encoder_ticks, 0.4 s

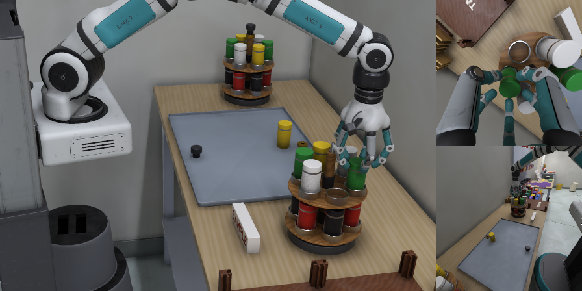R joints 30 43 73 0 64 -105, 628 -327 221, 1 0 -100, 26 97 0, 51, tips 0 -34 146, 32 -10 146, 20 27 147, -20 27 147, -32 -10 146. Torso joints 719. Base. Camera -131 -1327 873, 34 82 -46, 93 -37 3
2390,2541,2874,2049,2771,852,51,0,-34,146,32,-10,146,20,27,147,-20,27,147,-32,-10,146,719,0,0,2048

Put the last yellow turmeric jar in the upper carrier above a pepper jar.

2365,2486,2871,2049,2829,877,52,0,-34,146,32,-11,147,19,27,147,-20,27,147,-32,-10,146,719,0,0,2048
